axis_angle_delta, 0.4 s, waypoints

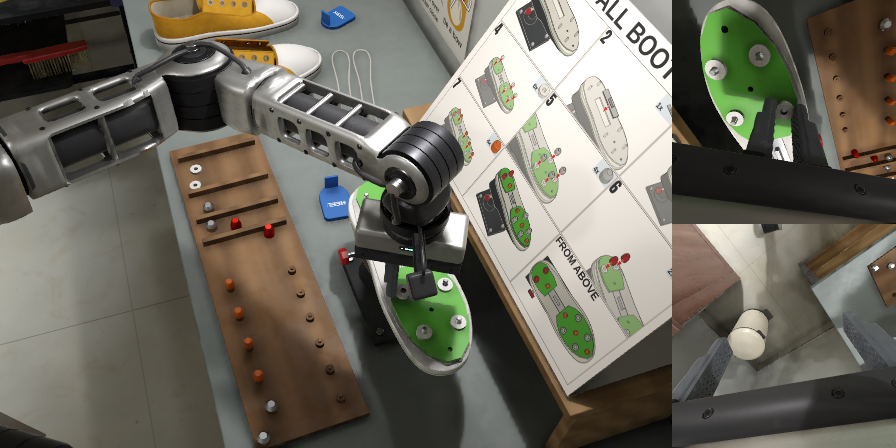R 321 -98 355, 0 0 -100, 0 100 0, 110. L 515 274 183, 0 0 -100, -99 12 0, 17. Base. Camera 474 -176 873, -5 61 -79, 100 9 0

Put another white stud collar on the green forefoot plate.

right position: 0.0 0.0 0.0
left position: 0.0 0.0 -0.9; gripper: 0.0
base: 0.0 0.0 0.0
